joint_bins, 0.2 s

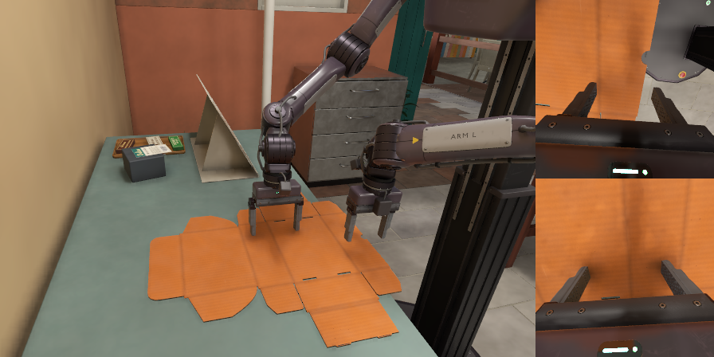R joints 30 7 -48 45 -46 -47 -9, 471 -56 801, 1 9 -100, 100 1 2, 104. L joints 17 25 -71 89 -48 -61 26, 278 49 827, 5 1 -100, -100 -1 -5, 80. Torso joints 945. Base. Camera 694 659 1314, -24 -86 -45, -97 25 4

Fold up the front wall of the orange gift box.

131 124 125 114 136 135 121 241 132 123 116 109 148 140 115 185 128 128 128 128
